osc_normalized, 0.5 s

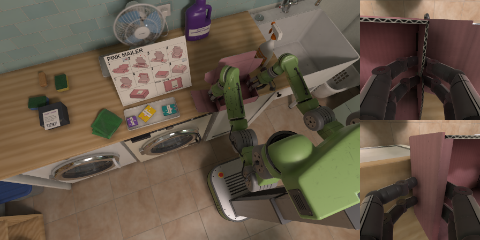R 512 -79 932, 9 43 -90, 3 90 43, 5, tips 18 -10 142, 18 11 143, -18 11 143, -18 -12 144. L 521 147 934, 8 7 -99, 4 100 7, 0, tips 18 5 146, 18 -8 146, -18 -5 145, -18 8 146. Base. Camera 64 549 2021, 34 -14 -93, -34 -94 2

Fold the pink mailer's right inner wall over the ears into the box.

[-0.001, 0.001, -0.051, 0.000, 0.000, 0.000, 1.00, 0.000, 0.000, 0.000, 0.000, 0.000, 0.000, 0.000, 0.000, 0.000, 0.000, 0.000, 0.000, 0.000, 0.000, 0.000, 0.000, 0.000, 0.000, 1.00, 0.000, 0.000, 0.000, -0.006, 0.000, 0.004, -0.003, -0.007, 0.007, -0.006, 0.003, 0.005, 0.000, 0.000, 0.000]
